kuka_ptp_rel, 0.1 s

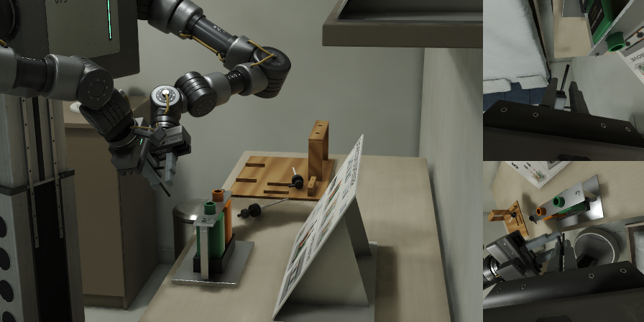R joints 85 42 -104 122 -40 -3 -37, 429 -104 231, 0 60 -80, 34 -75 -57, 4. L joints 61 19 -99 122 -16 -59 63, 425 -79 212, 49 -64 -59, 87 39 30, 23. Torso joints 868. Camera 1508 -1240 733, -58 76 -29, 80 60 -1

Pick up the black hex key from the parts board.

R: GRIP(0.0)
L: PTP_REL {A1 2.19, A2 0.89, A3 0.09, A4 2.39, A5 -5.46, A6 -0.81, A7 5.60}
